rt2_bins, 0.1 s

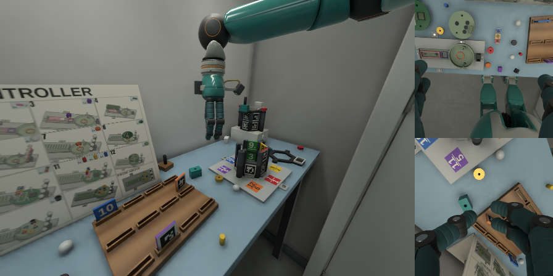R 441 -315 167, -4 7 -100, -85 52 7, 16, tips 0 -17 145, 12 16 147, -12 16 147. L 415 143 323, 0 0 -100, 0 -100 0, 126, tips 0 75 145, 12 -74 147, -12 -74 147. Base. Head -42 21. Camera 177 -62 291, 69 -63 -36, -67 -74 0

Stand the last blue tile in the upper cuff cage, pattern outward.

0 131 146 128 127 126 140 223 128 128 128 128 128 128 128 128 128 128 128 128 128 128 128 0 128 128 128 128 128 128 128 128 128 128 128 128 128 128
